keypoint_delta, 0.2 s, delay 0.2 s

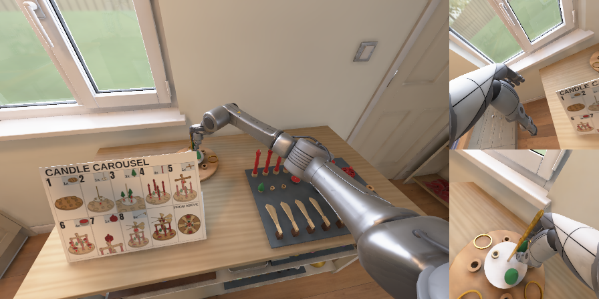R -143 523 616, -23 97 -9, -48 -3 88, 10, tips 16 32 134, 16 69 135, 7 48 68, -12 46 60. L -538 162 233, 1 100 0, 41 0 -91, 104, tips 9 10 133, 25 -112 135, 6 -113 135, -11 -113 131. Base. Camera 1388, 0 66 75, 100 0 0

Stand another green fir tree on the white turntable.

R501508500496499509505500491t499511497i501489497m500500500 L500500500 B500500500
